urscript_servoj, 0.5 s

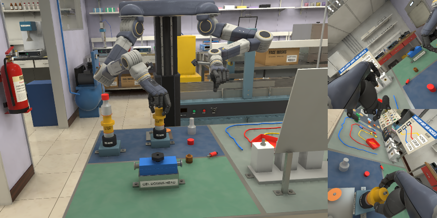R joints 41 45 -61 86 57 -74 -28, 535 -134 150, 0 -1 -100, 61 79 -1, 39, tips 15 20 124, 23 74 125, 6 73 125, -10 40 66, -22 40 58. L joints 59 72 -120 121 -15 -58 93, 491 127 212, 51 -10 -85, -84 17 -52, 34, tips 15 -13 109, 15 -81 110, 6 -43 74, -10 -40 66, -22 -39 59. Torso joints 706. Base. Camera 1572 -254 488, -94 13 -30, 14 99 -3
servoj([0.7236, 0.7920, -1.0713, 1.4959, 0.9983, -1.2916, -0.4857]) # right
rq_move(152) # right
set_thumb([0.015, 0.020, 0.124]) # right
set_index([0.023, 0.074, 0.125]) # right
set_middle([0.006, 0.073, 0.125]) # right
set_ring([-0.010, 0.040, 0.066]) # right
set_little([-0.022, 0.040, 0.058]) # right
servoj([1.0249, 1.2517, -2.0929, 2.1203, -0.2652, -1.0094, 1.6249]) # left
rq_move(164) # left
set_thumb([0.015, -0.013, 0.109]) # left
set_index([0.015, -0.081, 0.110]) # left
set_middle([0.006, -0.043, 0.074]) # left
set_ring([-0.010, -0.040, 0.066]) # left
set_little([-0.022, -0.039, 0.059]) # left
set_torso([0.706])
set_base([0.000, 0.000, 0.0000])

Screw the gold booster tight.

servoj([0.4620, 1.0637, -1.0259, 0.9429, 1.4931, -1.6418, -1.5293]) # right
set_thumb([0.015, 0.021, 0.124]) # right
set_little([-0.021, 0.039, 0.060]) # right
servoj([1.0262, 1.2502, -2.0948, 2.1208, -0.2677, -1.0095, 1.6254]) # left
rq_move(163) # left
set_little([-0.021, -0.039, 0.059]) # left
set_base([0.000, 0.000, 0.0001])
